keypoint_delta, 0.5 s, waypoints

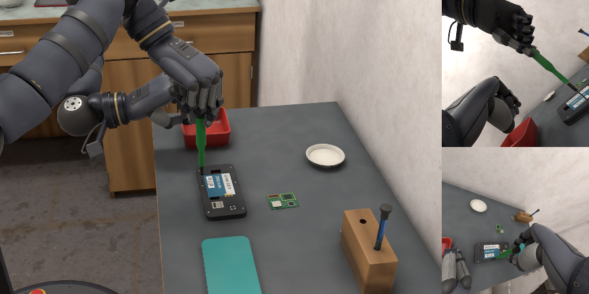R -36 465 778, 2 100 -5, 90 -4 -43, 2, tips 17 35 124, 17 59 125, 6 45 63, -10 43 56, -22 42 50. L -33 527 894, 85 49 19, -51 86 6, 0, tips 21 -44 80, 18 -48 125, 6 -43 74, -10 -40 67, -22 -39 60. Base. Camera 1489, 0 56 83, 100 1 0

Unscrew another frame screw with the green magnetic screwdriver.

R500503499505500497497500501t503522491i502478490m500500500r500499500l500500500 L500500500t500500499i500500500m500500500r500500500l500500500 B500500500
